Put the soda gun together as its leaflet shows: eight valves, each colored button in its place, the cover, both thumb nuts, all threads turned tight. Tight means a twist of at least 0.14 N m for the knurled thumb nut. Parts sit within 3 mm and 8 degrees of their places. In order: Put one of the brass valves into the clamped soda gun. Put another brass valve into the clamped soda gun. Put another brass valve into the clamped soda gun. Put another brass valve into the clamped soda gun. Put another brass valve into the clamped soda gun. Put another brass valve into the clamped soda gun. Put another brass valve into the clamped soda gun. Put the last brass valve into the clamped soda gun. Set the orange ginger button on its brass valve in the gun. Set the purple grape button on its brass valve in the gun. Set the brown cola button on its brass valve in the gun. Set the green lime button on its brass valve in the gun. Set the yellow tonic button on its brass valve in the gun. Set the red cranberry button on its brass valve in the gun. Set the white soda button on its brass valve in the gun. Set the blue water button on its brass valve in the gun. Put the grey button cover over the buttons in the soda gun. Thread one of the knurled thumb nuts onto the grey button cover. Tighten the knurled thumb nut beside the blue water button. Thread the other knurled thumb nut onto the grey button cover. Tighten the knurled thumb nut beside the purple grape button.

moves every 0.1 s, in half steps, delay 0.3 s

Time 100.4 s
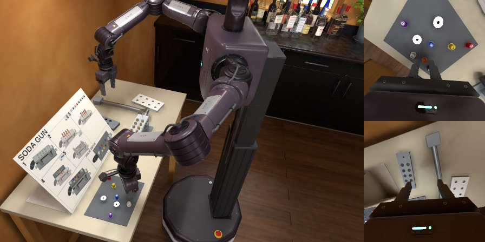C541 R425698532500600500541500591069e480597573 L468727404500600500459500591025e515612367

L502508502
L500518502
L500522502
L502518502e489518509
L502508502e494512505
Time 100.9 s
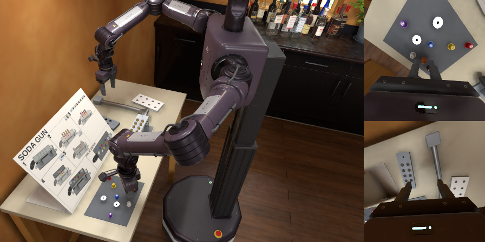C541 R425698532500600500541500591069e480597573 L468728404500600500459500591025e515613367

Le496504502
L502498500
L502498500500500500475
hold
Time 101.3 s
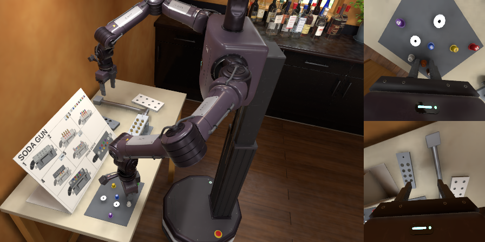C541 R425699532500600500541500591069e480597573 L468732404500600500459500591025e514615368

L502498502
hold
hold
hold
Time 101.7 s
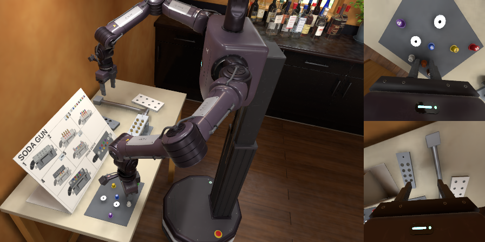C541 R425698532500600500541500591069e480597573 L468732404500600500459500591025e514615368

hold
hold
L502476502
L502452502
L503426506
